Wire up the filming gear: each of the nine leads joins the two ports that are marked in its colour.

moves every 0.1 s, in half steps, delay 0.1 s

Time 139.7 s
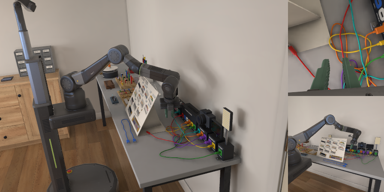C522 R524676598496594533599500511022e456584629

R411542478518438506500
R421546486514452507500
R437546493509468506500
R458540497505484503500
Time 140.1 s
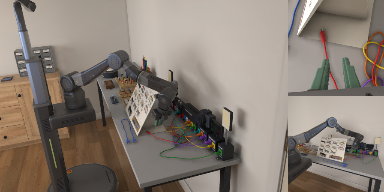C522 R507685593477589539585500552022e456590623

R480532500
R492518502
hold
R498498500500500500500
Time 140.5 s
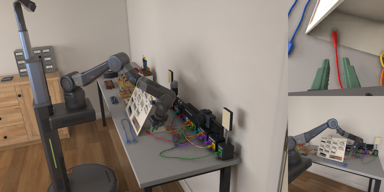C522 R501693593472588539582500558022e457592621

hold
R498502500
R500516500500496500500
R502534500500492500500
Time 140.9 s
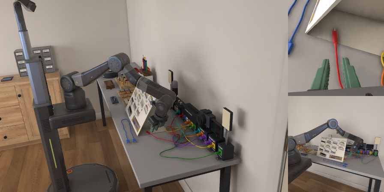C522 R501693593472588539581500558022e457593621

R500542502500492500500
R498540500
R498528500
R498520500
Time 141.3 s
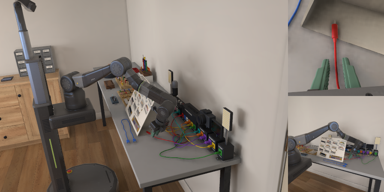C522 R502702593470587538579500562022e459599621

hold
hold
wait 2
R496498501500500500478
hold
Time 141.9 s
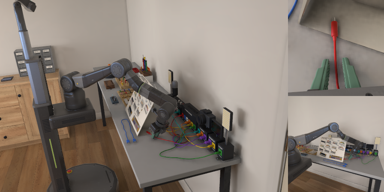C522 R502704593470587538579500562022e460601621

hold
hold
hold
hold
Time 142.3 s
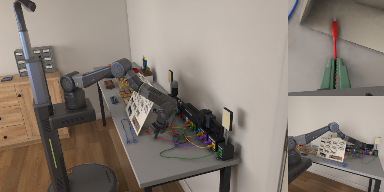C522 R502704592470587538579500562002e460601621

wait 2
R510494481495506497500
R524488460490512492500
R524486442485518489500
R518488433481524488500
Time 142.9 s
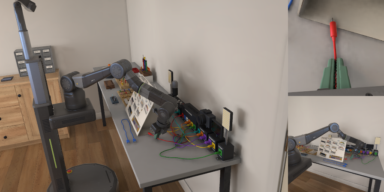C522 R505703587475590536582500557002e459602619

R507490427481530488500
R498494425481530490500
R489502431484528493500
R487508441487524495500
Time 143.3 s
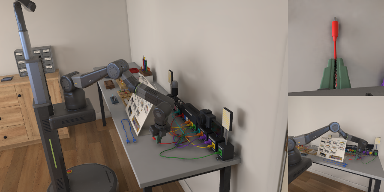C522 R506702571489596527592500538002e455600614

R488510455489518496500
R490510471493512497500
R493506487
hold
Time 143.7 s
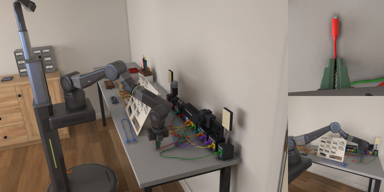C522 R504704562494597522596500527002e453601609

R498498500
hold
R498498500500500500522
hold
